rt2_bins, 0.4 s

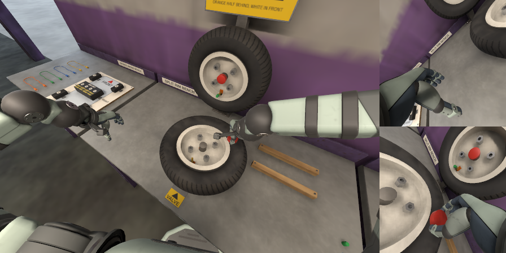R 492 -98 170, 1 -2 -100, 100 1 1, 23, tips 13 14 104, 12 61 105, 5 38 53, -8 36 47. L 432 362 198, -1 1 -100, -100 6 1, 70, tips 13 2 105, 18 -81 105, 3 -81 105, -10 -81 102. Base. Camera 130 13 635, 64 10 -76, 16 -99 0

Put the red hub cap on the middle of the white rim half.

0 117 199 127 129 129 142 229 128 127 128 128 129 129 128 128 128 128 128 128 128 129 128 128 128 128 34 128 128 128 128 128 128 128 128 128 128 128 128 128 128 128
